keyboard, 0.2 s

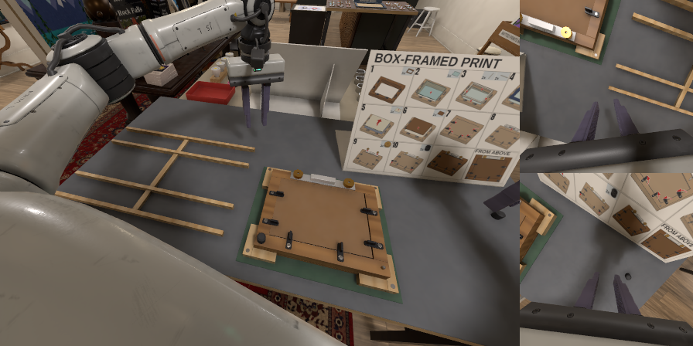R 501 338 207, -1 100 0, 96 1 27, 35. L -11 329 473, 0 100 0, -97 0 -22, 36. Base. Camera 422, 0 77 64, 100 0 0

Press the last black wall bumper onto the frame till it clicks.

R> d43 f3 w5 q1
